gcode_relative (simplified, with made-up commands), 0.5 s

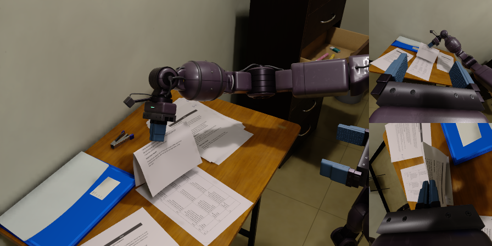R 952 -257 930, 25 54 -80, 50 -78 -37, 2. L 648 137 1148, 69 -72 -7, -70 -69 15, 94. Camera 1065 647 1674, -17 -78 -61, -97 23 -2

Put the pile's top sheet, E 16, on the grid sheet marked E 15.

T1 G91 G1 X-15.4 Y24.9 Z-21.8 A8.8 B5.6 C0.0 S0.0
T2 G91 G1 X0.0 Y0.1 Z0.0
